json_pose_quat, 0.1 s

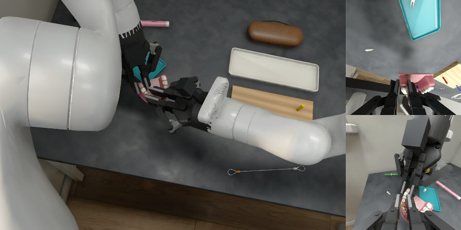R 523 168 150, 42 79 -44, 89 -46 3, 13. L 562 208 140, -39 -24 -89, 44 -90 5, 15. Camera 260 195 794, 32 -8 -94, -1 -100 9
{"right": {"position": [0.523, 0.168, 0.150], "rotation": [0.263, -0.722, -0.448, -0.457], "gripper": 0.013}, "left": {"position": [0.562, 0.208, 0.140], "rotation": [0.078, 0.948, 0.214, -0.224], "gripper": 0.015}}

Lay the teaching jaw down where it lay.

{"right": {"position": [0.521, 0.167, 0.143], "rotation": [0.260, -0.704, -0.451, -0.483]}, "left": {"gripper": 0.000}}
